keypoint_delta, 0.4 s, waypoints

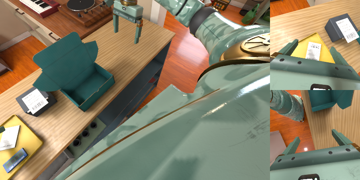R -40 346 467, -14 98 -17, -78 0 62, 110. L -593 485 67, -15 75 65, 97 0 22, 110. Base. Head -40 62. Camera 1433, 0 88 47, 100 0 0

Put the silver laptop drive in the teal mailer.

R501501501499500499499501499 L500553500499500500499500500 B500500500
